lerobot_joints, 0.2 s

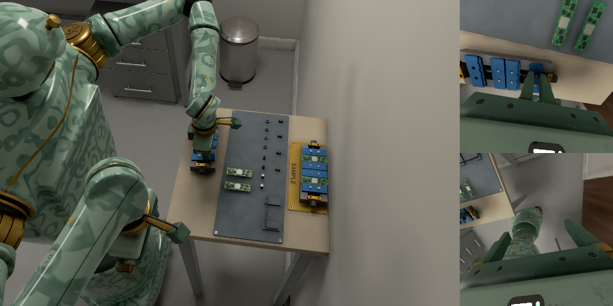R joints 136 54 -95 125 -99 120 -148, 348 -212 1155, 0 0 -100, 0 -100 0, 110. L joints 111 40 -119 124 108 -79 105, 389 161 904, 1 0 -100, -1 -100 0, 12. Torso joints 307. Base. Camera 525 -419 1804, -6 55 -83, 99 13 1
{"right_j1.pos": 135.9, "right_j2.pos": 53.6, "right_j3.pos": -95.5, "right_j4.pos": 125.2, "right_j5.pos": -98.6, "right_j6.pos": 120.3, "right_j7.pos": -148.3, "right_grip.pos": 100, "left_j1.pos": 110.7, "left_j2.pos": 39.6, "left_j3.pos": -119.3, "left_j4.pos": 124.3, "left_j5.pos": 107.7, "left_j6.pos": -78.9, "left_j7.pos": 104.9, "left_grip.pos": 11, "t1.pos": 306.9, "forward.pos": 0.0, "left.pos": 0.0, "turn_left.pos": 0.0}

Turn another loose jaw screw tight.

{"right_j1.pos": 135.9, "right_j2.pos": 53.6, "right_j3.pos": -95.5, "right_j4.pos": 125.2, "right_j5.pos": -98.6, "right_j6.pos": 120.3, "right_j7.pos": -148.3, "right_grip.pos": 100, "left_j1.pos": 113.2, "left_j2.pos": 38.4, "left_j3.pos": -122.2, "left_j4.pos": 124.2, "left_j5.pos": 107.9, "left_j6.pos": -76.1, "left_j7.pos": 131.8, "left_grip.pos": 11, "t1.pos": 306.8, "forward.pos": -0.1, "left.pos": 0.0, "turn_left.pos": 0.0}
